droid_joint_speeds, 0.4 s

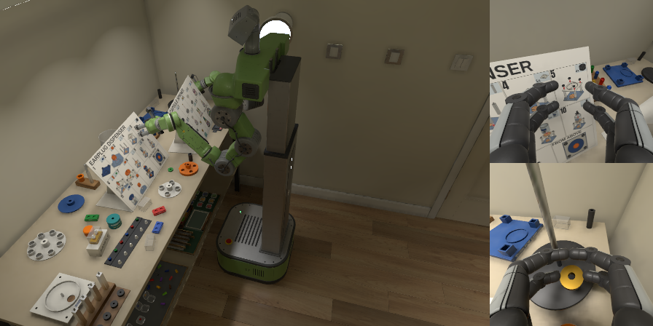R joints 44 6 50 40 77 -75 43, 644 -488 76, 87 19 -46, 21 -98 0, 0, tips 18 -9 130, 18 4 130, -18 24 130, -18 -24 130. L joints 2 -31 56 110 45 -88 101, 551 134 228, 84 -29 -45, -32 -95 0, 40, tips 18 28 147, 18 -28 147, -18 -28 147, -18 28 147. Torso joints 649. Base. Camera -342 1309 1150, 23 -73 -64, -96 -29 -1

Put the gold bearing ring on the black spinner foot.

[0.08, -0.07, 0.41, 0.09, 0.14, -0.51, 0.45, 1.00, 0.000, 0.000, 0.000, 0.000, 0.000, 0.000, 0.000, 0.000, 0.000, 0.000, 0.000, 0.000, 0.00, 0.00, 0.00, 0.00, 0.00, 0.00, 0.00, 0.69, 0.000, 0.000, 0.000, 0.000, 0.000, 0.000, 0.000, 0.000, 0.000, 0.000, 0.000, 0.000, 0.000, 0.000, 0.000, 0.000]
